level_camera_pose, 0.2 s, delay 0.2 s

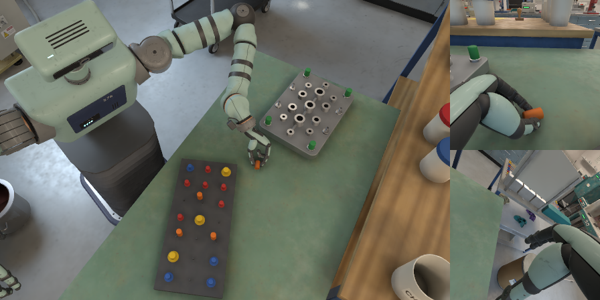R -374 573 114, 0 100 0, 51 0 -86, 81, tips 13 -10 103, 18 89 104, 3 90 105. L 114 896 483, -10 71 -70, -99 -1 14, 4, tips 13 -27 104, 13 -50 105, 5 -37 62. Base. Camera 908, 1 86 51, 100 -1 0
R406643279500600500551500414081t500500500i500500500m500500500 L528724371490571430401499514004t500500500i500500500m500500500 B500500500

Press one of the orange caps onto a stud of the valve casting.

L528717371491576435401501515000t501491497i501508497m500500496
